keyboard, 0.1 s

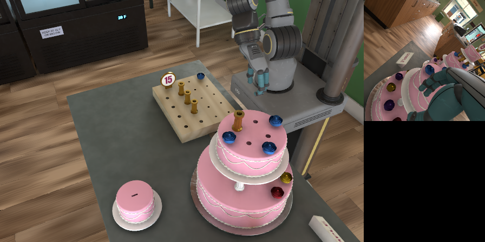R 186 525 658, 0 100 0, 29 0 -96, 39, tips 13 14 104, 20 65 106, 6 65 105. Base. Camera 1571, -1 70 71, 100 2 0

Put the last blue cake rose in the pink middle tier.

> a7 f5 w22 e1 x1
